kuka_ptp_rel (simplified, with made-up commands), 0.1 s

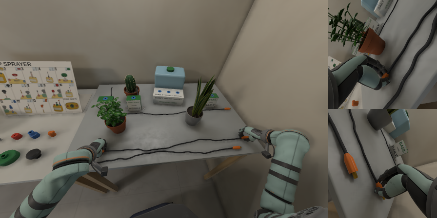R joints 5 22 55 115 80 -108 -13, 354 -551 13, 9 -22 -97, 98 17 5, 10, tips 13 28 104, 20 50 105, 5 50 105. L joints 27 33 -29 131 45 -112 64, 456 159 13, 11 18 -98, -95 30 -6, 10, tips 14 -30 103, 20 -52 105, 5 -52 104. Torso joints 164. Base. Head -16 34. Camera 197 -26 517, 65 -23 -72, -27 -96 6

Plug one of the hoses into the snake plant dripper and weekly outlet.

R: GRIP(0.0)
L: GRIP(0.0)
L: SET_thumb({thumb_x 0.0, thumb_y -2.5, thumb_z -1.4})
L: SET_index({index_x -0.1, index_y 1.1, index_z -0.3})
L: SET_middle({middle_x 0.1, middle_y 1.6, middle_z -0.4})
